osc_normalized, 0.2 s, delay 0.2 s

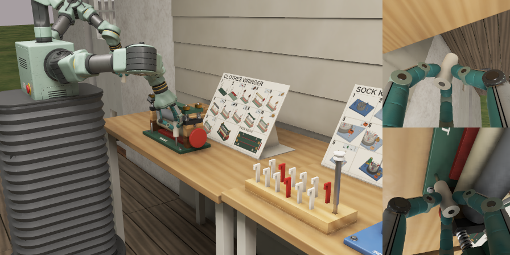R 414 -347 106, 31 -10 -95, 92 -23 32, 18, tips 0 -16 145, 16 9 146, -14 9 146. L 453 251 239, 33 34 -88, -93 -2 -36, 17, tips 0 16 145, 15 -9 146, -14 -8 146. Base. Camera -364 -1762 566, 50 82 -28, 85 -52 -3

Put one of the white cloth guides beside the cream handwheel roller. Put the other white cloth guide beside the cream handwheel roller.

[-0.001, 0.001, -0.107, -0.008, -0.103, 0.001, 0.96, 0.000, -0.003, 0.006, 0.000, 0.004, 0.006, -0.007, 0.000, 0.006, 0.000, 0.000, 0.000, 0.000, 0.000, 0.000, 0.97, 0.000, 0.007, 0.001, 0.000, 0.000, 0.006, -0.001, -0.006, 0.001, 0.000, 0.000, 0.000]
